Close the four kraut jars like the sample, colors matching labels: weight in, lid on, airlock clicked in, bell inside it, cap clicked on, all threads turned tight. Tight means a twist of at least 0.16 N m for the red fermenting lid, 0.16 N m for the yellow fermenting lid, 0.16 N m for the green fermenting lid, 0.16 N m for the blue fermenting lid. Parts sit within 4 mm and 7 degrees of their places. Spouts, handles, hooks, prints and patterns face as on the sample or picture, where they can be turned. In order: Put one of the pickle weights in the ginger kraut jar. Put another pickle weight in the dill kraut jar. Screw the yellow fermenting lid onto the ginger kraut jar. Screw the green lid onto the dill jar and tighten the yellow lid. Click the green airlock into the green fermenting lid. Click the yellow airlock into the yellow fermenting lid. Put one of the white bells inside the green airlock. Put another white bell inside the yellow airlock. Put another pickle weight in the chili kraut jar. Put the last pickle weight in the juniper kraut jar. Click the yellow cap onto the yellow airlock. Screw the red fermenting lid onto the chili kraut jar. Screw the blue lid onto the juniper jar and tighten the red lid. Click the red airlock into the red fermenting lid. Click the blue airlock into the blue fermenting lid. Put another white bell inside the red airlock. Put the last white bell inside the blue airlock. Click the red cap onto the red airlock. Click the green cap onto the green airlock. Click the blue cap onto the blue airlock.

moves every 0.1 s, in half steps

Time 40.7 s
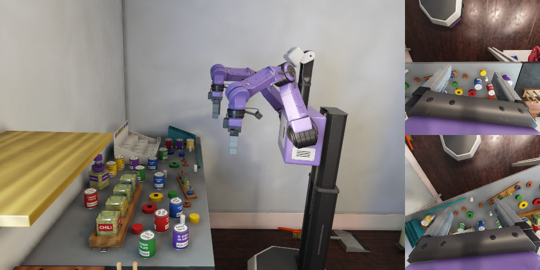C514 R519572623500600500486500401094e581528679 L533586523500600500486500401094e590514583

hold
B500500502
B500500509
B500500519
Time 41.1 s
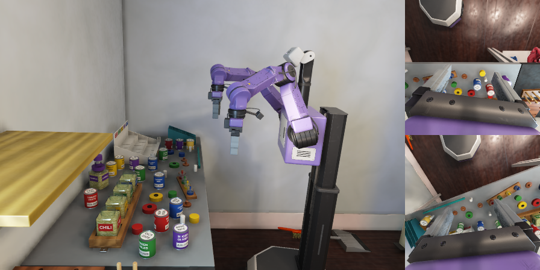C514 R519572622500600500488500401094e581528678 L535586522500600500487500401094e590514583

B500500529
R502500496 L502500496 B500500537
B500500545
L503500497 B500500553
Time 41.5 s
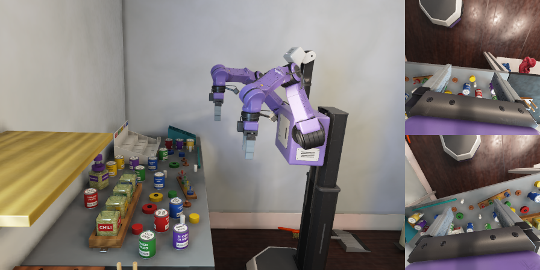C514 R520572607500600500499500400094e575528671 L548586510500600500499500400094e595514577

B500500560
R501500499 B500500565
B500500570
B500500575
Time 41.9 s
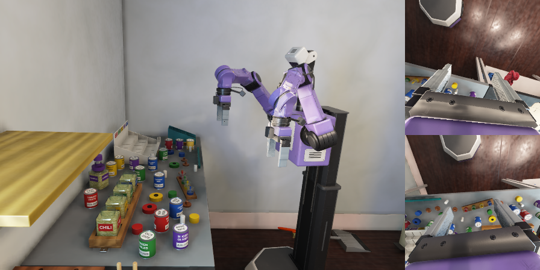C514 R526573583500600500520500402094e567528658 L572586493500600500519500402094e605514569

R501498499 L503500500 B500500579
B500500581
B500500582
B500500582
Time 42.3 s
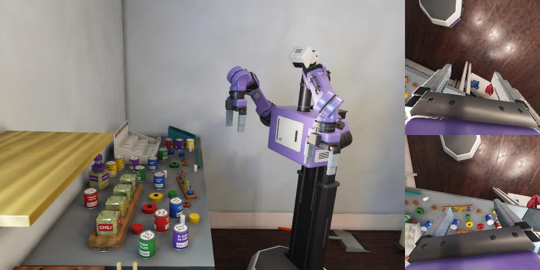C514 R539572556500600500543500410094e561528639 L606586480500600500542500409094e619514562

R500500500 B500500582
B500500580
B500500577
B500500572
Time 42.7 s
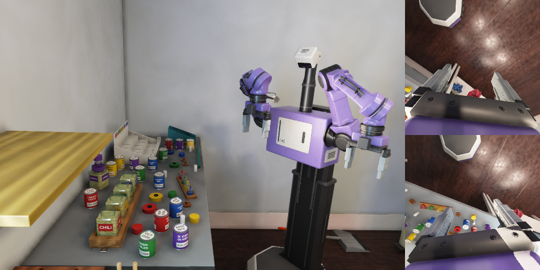C514 R558572533500600500563500422094e560528619 L641586476500600500563500422094e634514558

B500500567
B500500561
B500500555
L497498500 B500500547
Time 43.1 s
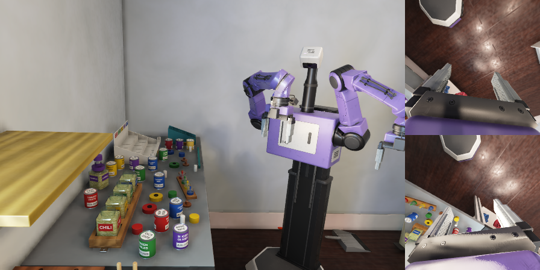C514 R575572520500600500576500435094e562528604 L667586478500600500576500434094e646514558

R497500503 B500500539
B500500530
B500500521
L496500501 B500500512
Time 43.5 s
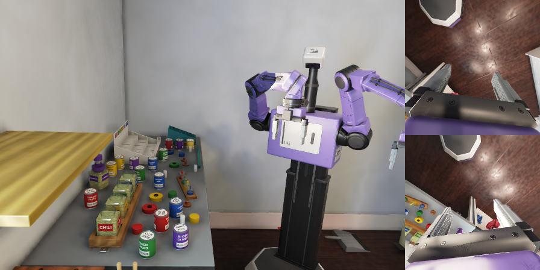C514 R584572515500600500581500441094e564528596 L679586481500600500581500441094e652514559

R497500503 B501500503
B507500493
B517500482
B528499471
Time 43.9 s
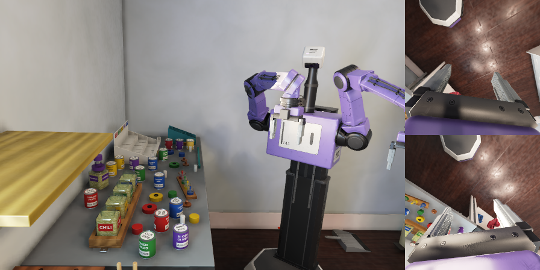C514 R578572514499600500579500439094e561528595 L672585477500600500579500439094e649514556

R490504493 L490502493 B537499461
R489504494 B545498454
L492500497 B552498447
B559497441
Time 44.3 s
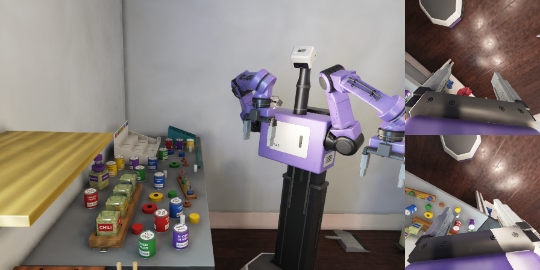C514 R549572508500600500569500428094e546528592 L637586457500600500569500428094e628514541

B563496436
B566496432
B568496432
R497500503 B569496432
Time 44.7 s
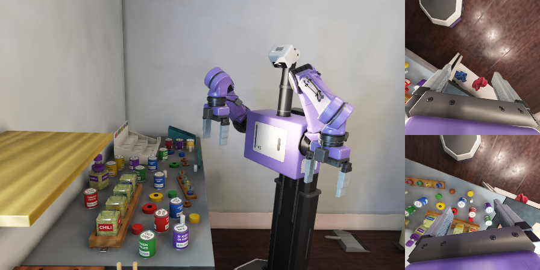C514 R508573507500600500553500415094e523528590 L583586440500600500553500415094e593514524

B567496432
B564496435
B559496440
B553497446
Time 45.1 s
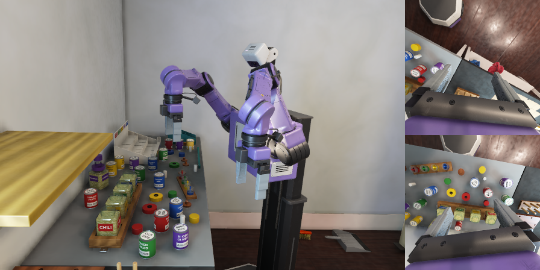C514 R470573515500600500536500407094e501528593 L531586434501600500535500407094e556514515

B546497454
B539498463
L507498502 B530498472
B520499482
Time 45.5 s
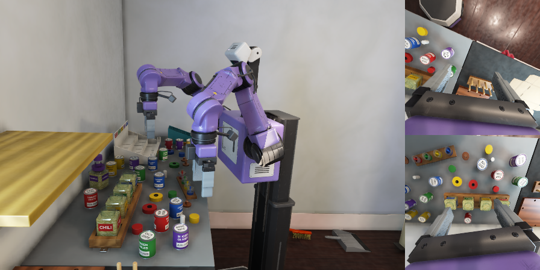C514 R449573522500600500525500403094e487528597 L501586436501600500525500403094e533514512

R507496499 B509499491
R510496499 L510498499
hold
hold
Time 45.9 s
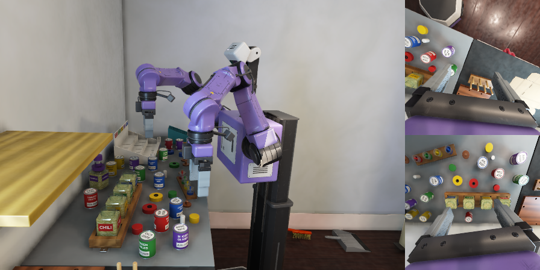C514 R450572522500600500525500403094e485528597 L501586435500600500525500403094e530514512

hold
hold
hold
hold
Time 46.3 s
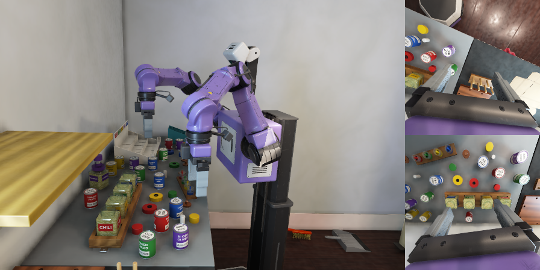C514 R448573523500600500525500403094e485528598 L500586436500600500524500403094e530514512

hold
hold
hold
R499508517500504500460 L487504507500500500460 B500500500
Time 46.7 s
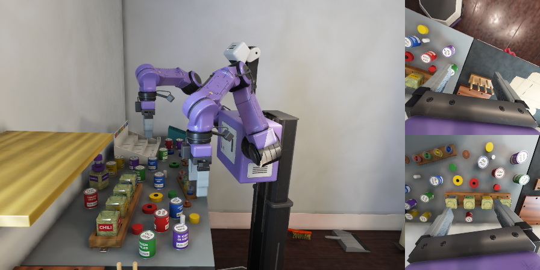C514 R449573523500600500525500403094e485528598 L500586436500600500524500403094e530514512

R500516538500508500460 L473508515500500500460
R500530571500516500460 L451514529500500500460
R499542599500524500473 L432518544500500500470
R498554624500532500500 L413526559e487510515
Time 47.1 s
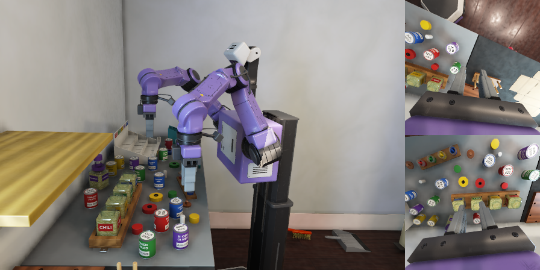C514 R449578535500600500515500401032e483526609 L491588441500600500525500403032e528515514

R501560639500538500500 L401532570e493504510
R505564646500544500500 L398536578e501498499
R510566646501546499500e515500636 L401538584e506494489
R513566646501550499500e523508631 L406542590e509494483
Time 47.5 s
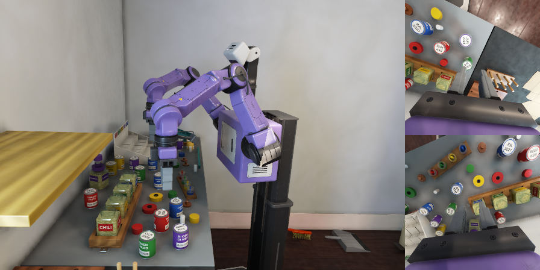C514 R449589559499600500489500401032e483524633 L474595454501600500525500403032e527515514

R513566646501550499500e529516628 L413544597e508494482
R514566648501552499500e535526626 L424546606e508494482
R516568646501554499500e542534625 L436548614e508494485
R520566648501556499500e539558630 L453550620e509494486
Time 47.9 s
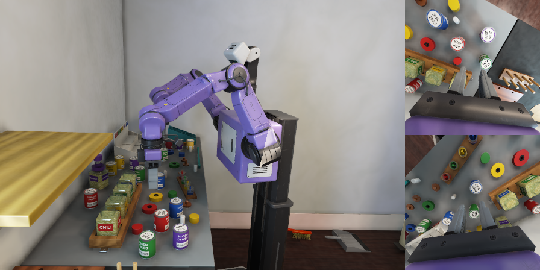C514 R452600584500600499459499409032e489528655 L462603472501600500525499403032e527515512

R521566647501556499500e533596641 L471550625e510494488
R524566647501556499500e536638647 L490550627e516492488
R524568647501556499500e544676642 L507550628e518492499
R527568647503556500500e562710625 L525548627e523490501
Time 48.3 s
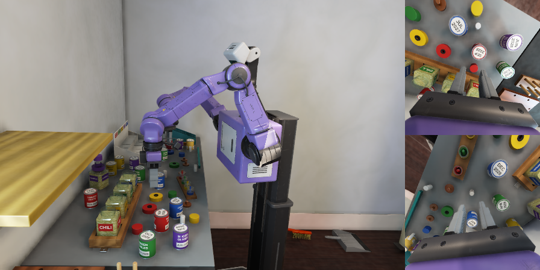C514 R456612609500600499432499426032e495549680 L460612493501600499525499403032e530514510

R530568644503556500500e581734596 L541548623e524488499
R534568643503556500500e604732562 L555546618e527488500
R536568644503556497500e628700532 L564546613e526490495
R537568646503556497500 L571548606e520492489
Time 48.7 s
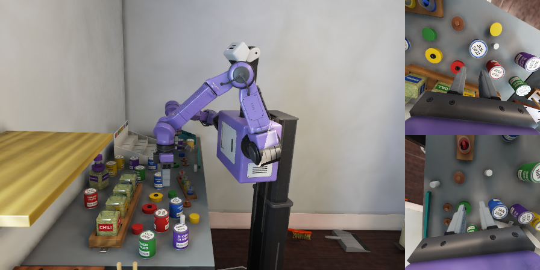C514 R461623633499600498413498451032e512589694 L469620514500600499525499403032e534512511

R541568647504554496500 L577552600e513494493
R544568647506550497500 L580560592e500498494
R547566647506546497500 L578568584e486504499
R546562638504540499500 L564576566e470512506
